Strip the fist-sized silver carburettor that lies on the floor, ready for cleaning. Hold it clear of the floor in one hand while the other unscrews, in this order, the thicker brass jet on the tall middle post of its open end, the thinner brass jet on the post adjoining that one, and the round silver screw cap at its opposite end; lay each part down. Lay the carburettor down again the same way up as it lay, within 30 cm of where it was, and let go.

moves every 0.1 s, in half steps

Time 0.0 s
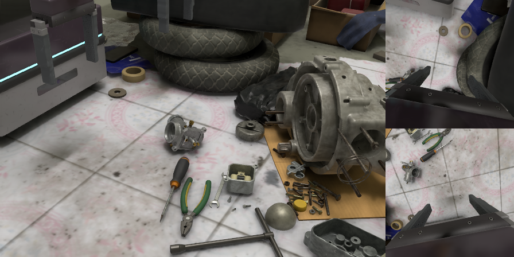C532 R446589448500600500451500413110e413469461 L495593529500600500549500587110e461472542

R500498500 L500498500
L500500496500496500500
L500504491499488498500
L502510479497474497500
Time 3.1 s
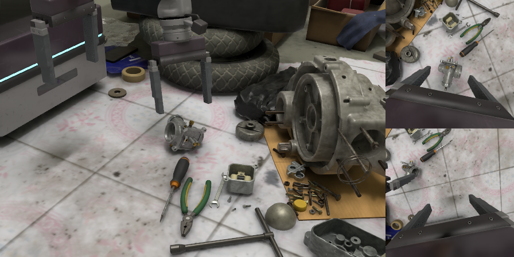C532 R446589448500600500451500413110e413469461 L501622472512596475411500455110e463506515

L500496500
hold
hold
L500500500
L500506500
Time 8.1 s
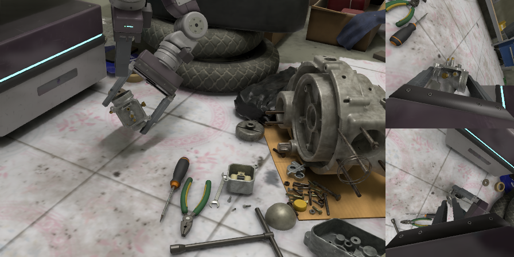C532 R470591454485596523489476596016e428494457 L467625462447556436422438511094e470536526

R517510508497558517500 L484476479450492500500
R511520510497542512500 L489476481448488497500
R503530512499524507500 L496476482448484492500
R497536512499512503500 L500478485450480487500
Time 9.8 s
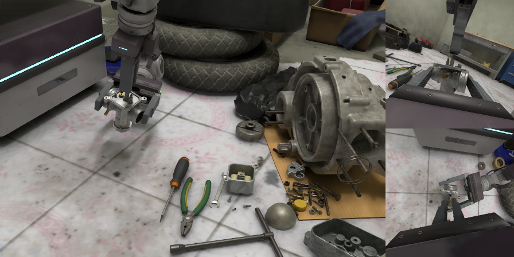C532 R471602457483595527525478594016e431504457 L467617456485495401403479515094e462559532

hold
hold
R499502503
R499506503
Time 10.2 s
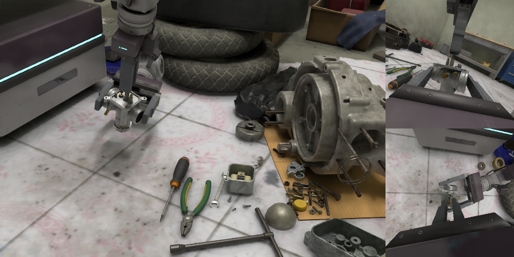C532 R471602458483595527525478594016e431504457 L467617456485495401403479515094e462559532

R497510503
R497512503
R499510503
R499508503498500501500
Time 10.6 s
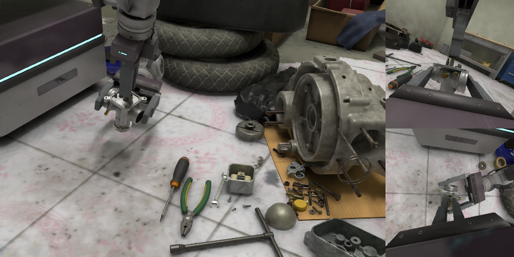C532 R471605458483595526525478594016e431506457 L467617456485495401403479515094e462559532

hold
hold
R500500500
hold
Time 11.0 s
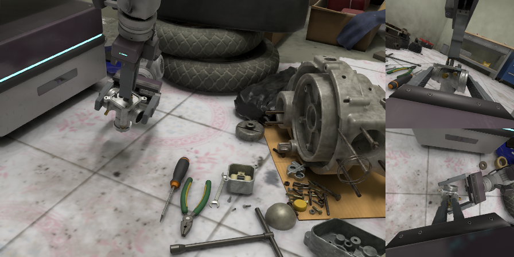C532 R471605458483595526525479595016e432506458 L467617456485495401403479515094e462559532

hold
hold
R498498501500500500484
hold
hold
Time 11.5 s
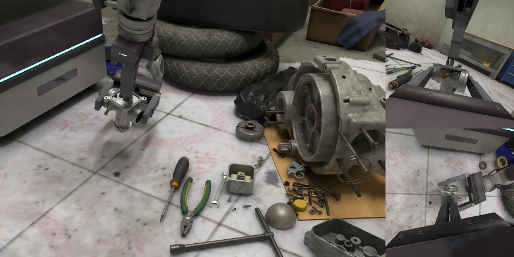C532 R471605458483595526525479595006e432506458 L467617456485495401403479515094e462559532

hold
R500498500506476493500
R500498500512434482500
R500498500517404473500
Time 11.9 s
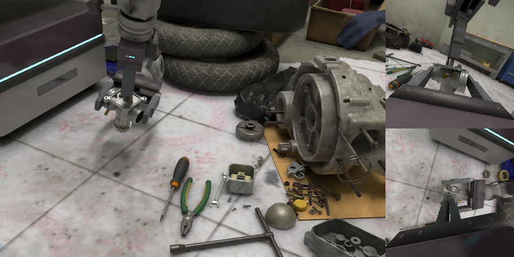C532 R471605458483595526492473596006e432506458 L467617456485495401403479515094e462559532

R500498500519394470500
R500498500519392470500
R500498500519394470500
R500498500520394471500
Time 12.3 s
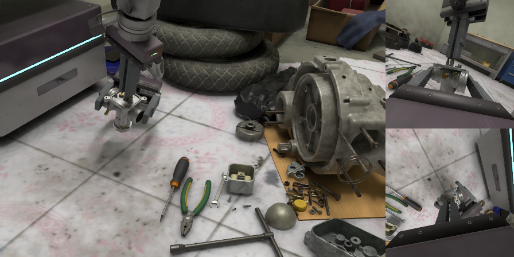C532 R471605458483595526428470563006e432506458 L467617456485495401403479515094e462559532

R498498501520392471500
R498498501519392470500
R498498501519394470500
R500498500519394470500
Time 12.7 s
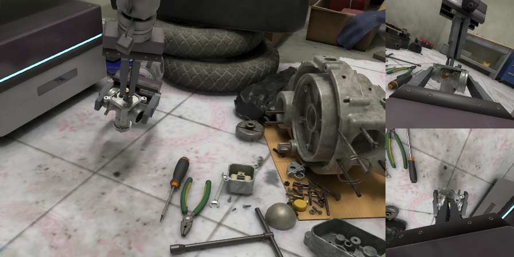C532 R471605458483595526403489478006e432506458 L467617456485495401403479515094e462559532

R500498500520392471500
R498498501518392472500
R498498501518394470500
R498498501519394470500
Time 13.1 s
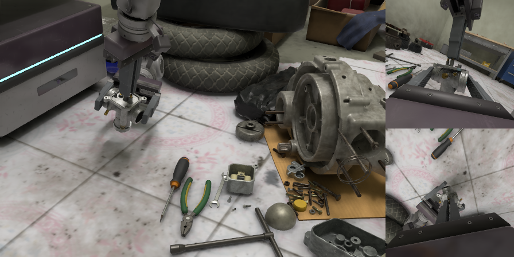C532 R471605458483595526448514416006e432506458 L467617456485495401403479516094e462559532

R498498501520392471500
R498498501520392471500
R498498501519392470500
R498498501519394470500
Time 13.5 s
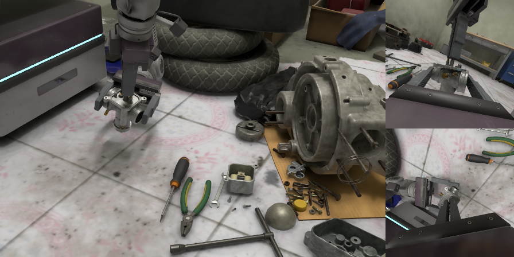C532 R471605458483595526528530409006e432506458 L467617456485495401403480516094e462559532

R500498500518394470500
R498498501518392470500
R498498501518392470500
R498498501518392472500
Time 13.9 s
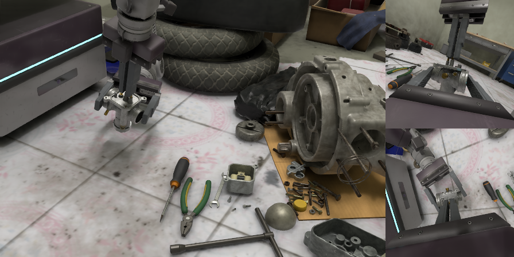C532 R471605458483595526589526462006e432506458 L467617456485495401403480516094e462559532

R500498500520392471500
R500498500519394470500
R499498498519394470500
R498498501518392470500
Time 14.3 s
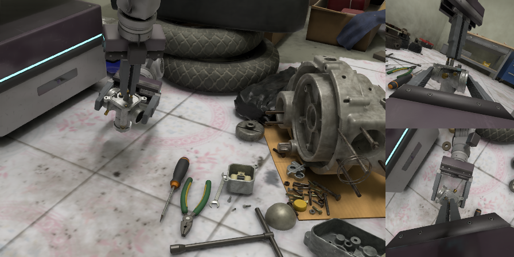C532 R471605458483595526591505541006e432506458 L467617456485496401403479515094e462559532

R498498501519392470500
R500498500515418476500
R500498500508460488500
hold
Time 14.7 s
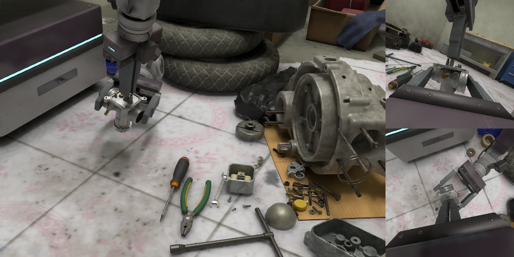C532 R471605458483595526562489578006e432506458 L467617456485495401403479515094e462559532

hold
hold
R500500500500500500510
hold
hold
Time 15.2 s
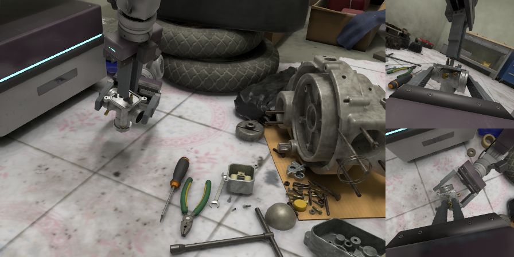C532 R471605458483595526562489578016e432506458 L467617456485495401403479515094e462559532

hold
R498498501494524507500
R498496501488566518500
R500496500483596527500
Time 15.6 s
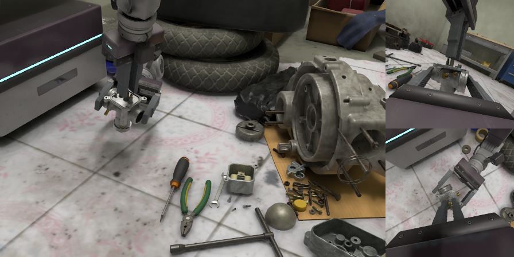C532 R471605459483595526578497563016e432506458 L467617456485495401403479515094e462559532

R499498498481606530500
R500500500481606530500
R500498500480606529500
R498498501480608529500
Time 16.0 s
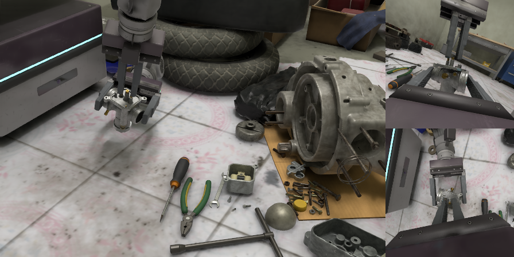C532 R471605458482595526598519499016e432506458 L467617456485495401403479515094e462559532

R498498501480608529500
R500498500482608530500
R500498500482606530500
R498498501481606530500
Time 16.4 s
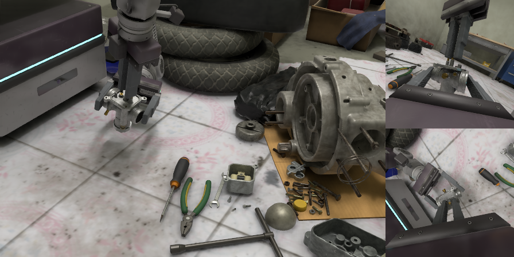C532 R471605458483595526553532421016e432506457 L467617456485495401403479515094e462559532

R498498501481608530500
R500498500480608529500
R500498500480606529500
R500498500482606530500
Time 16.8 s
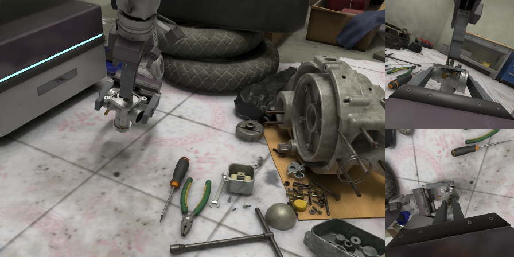C532 R471605458483595526474521406016e432506458 L467617456485495401403479515094e462559532

R500498500482608530500
R500498500480608529500
R498498501480606529500
R498498501481606530500
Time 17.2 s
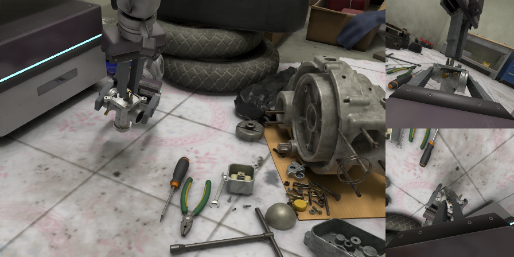C532 R471605458483595526412497453016e432506458 L467617456485495401403479515094e462559532

R500498500482608530500
R500500500480608529500
R500498500480608529500
R500498500480606529500
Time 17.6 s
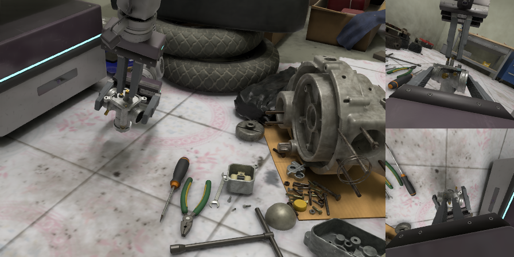C532 R471605458483595526405477522016e432506458 L467617456485495401403479515094e462559532

R500498500482606528500
R500498500482608528500
R500498500481608530500
R498498501481606530500
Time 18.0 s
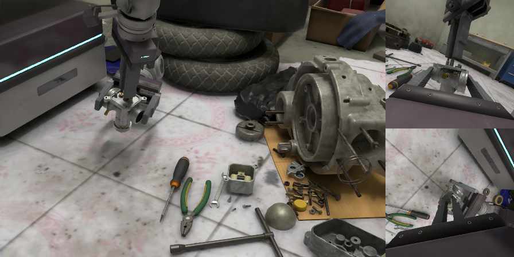C532 R471605458483595526466469589016e432506458 L467617456485495401403479515094e462559532

R498498501481606530500
R500498500484584522500
R500498500491542510500
hold
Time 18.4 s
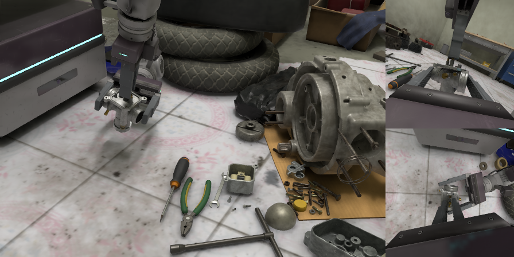C532 R471605458483595526525479594016e432506458 L467617456485495401403479515094e462559532

hold
hold
R500500500500500500484
hold
hold
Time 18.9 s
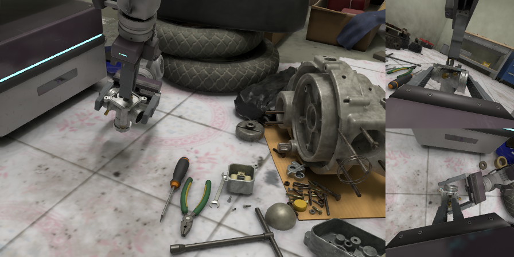C532 R471605458483595526525479594006e432506458 L467617456485495401403479515094e462559532

hold
hold
hold
R498498501504476494500
R498498501512434482500
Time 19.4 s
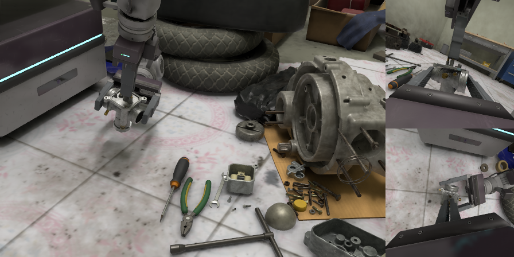C532 R471605458483595526511476596006e432506458 L467617456485495401403479515094e462559532

R498498501518404472500
R500498500520394471500
R500498500520392471500
R498498501519394470500
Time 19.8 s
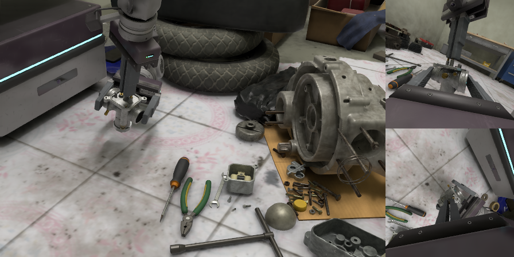C532 R471605458482595526444468577006e432507458 L467617456485495401403479515094e462559532

R498498501519394470500
R500498500519392470500
R500498500519392470500
R498498501519394470500
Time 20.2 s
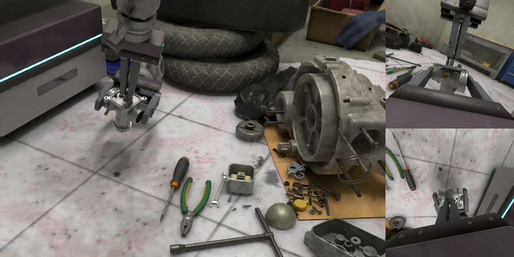C532 R471605458483595526401483498006e432506458 L467617456485495401403479515094e462559532

R498498501518394472500
R498498501518392472500
R498498501519392470500
R500498500519394470500
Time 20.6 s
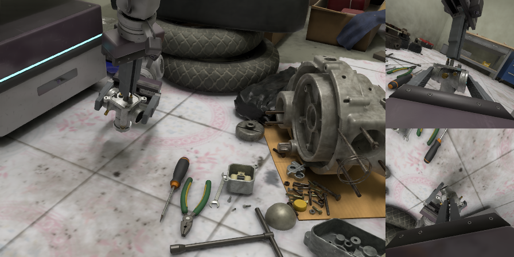C532 R471605458483595526425505434006e432506458 L467617456485495401403479515094e462559532

R500498500518394472500
R498498501518392472500
R498498501519392470500
R498498501519392470500
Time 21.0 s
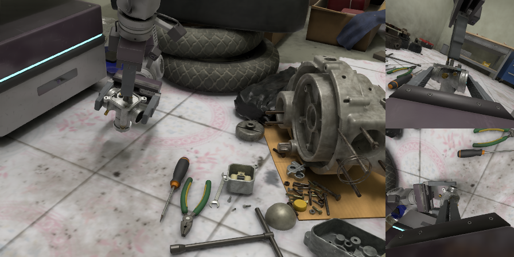C532 R471605458483595526507528404006e432506458 L467617456485495401403479515094e462559532

R500498500519394470500
R500498500520394471500
R498498501518392470500
R498498501518392470500
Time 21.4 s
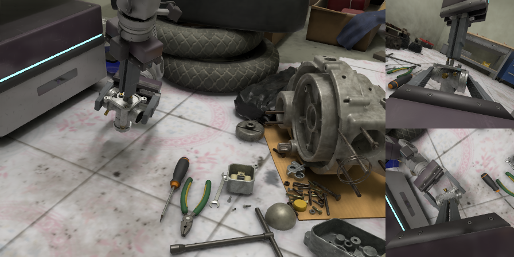C532 R471605458483595526578529445006e432506458 L467617456485495401403479516094e462559532

R500498500519392470500
R500500500520394471500
R500498500519394470500
R498498501519392470500
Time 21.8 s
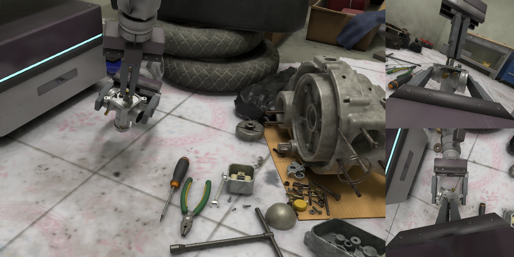C532 R471605458483595526597512522006e432507458 L467617456485495401403479515094e462559532

R498498501519392470500
R498498501519394470500
R500498500514418476500
R500498500506458489500
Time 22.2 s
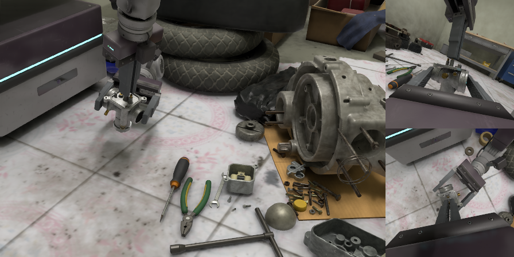C532 R471605458483595526563490577006e432506458 L467617456485495401403479515094e462559532

hold
hold
R498498501500502500510
hold
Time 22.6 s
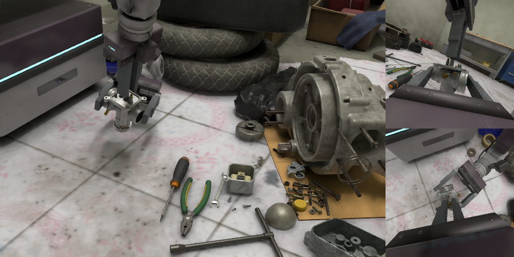C532 R471605458483595526562490578016e432506458 L467617456485495401403479515094e462559532

hold
hold
R500498500499506503500
R500500500492544512500
R500500500486584522500
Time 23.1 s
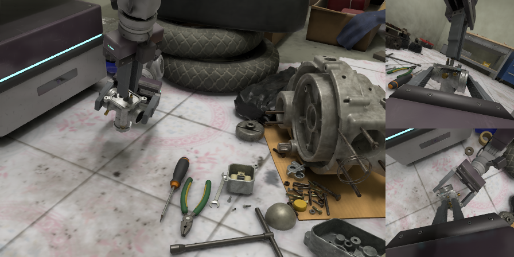C532 R471605458482595526572494569016e432506458 L467617456485495401403479515094e462559532

R500498500482602528500
R500496500480606529500
R498498501480608529500
R498498501482608530500
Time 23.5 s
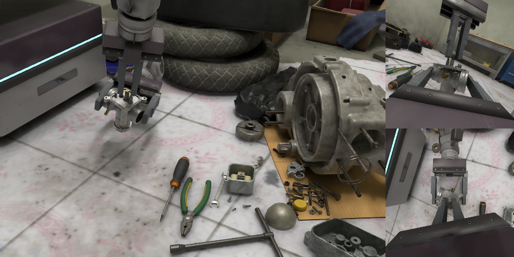C532 R471605458483595526598518498016e432506458 L467617456485495401403479515094e462559532

R500498500482606530500
R500498500481606530500
R500498500481606530500
R498498501480608529500
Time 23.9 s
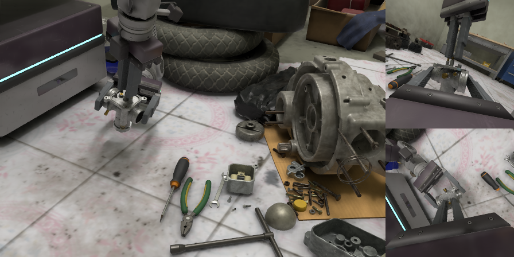C532 R471605458482595526561531427016e432507458 L467617456485495401403479515094e462559532

R498498501480608529500
R500498500482606530500
R500500500482606530500
R500498500481608530500
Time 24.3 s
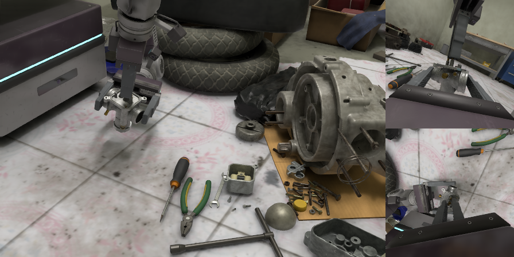C532 R471605458483595526484524404016e432507458 L467617456485495401403479515094e462559532

R500498500480608529500
R498498501480606529500
R498498501482606528500
R500498500482606530500
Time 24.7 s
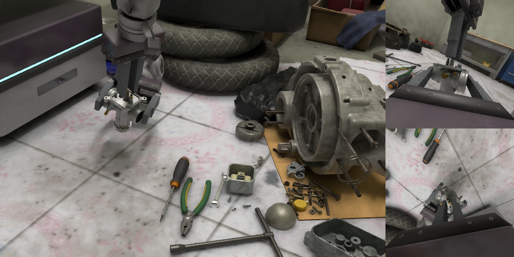C532 R471605458483595526417500444016e432506458 L467617456485495401403479515094e462559532

R500498500481608530500
R500498500481608530500
R500498500480606529500
R500498500480606529500
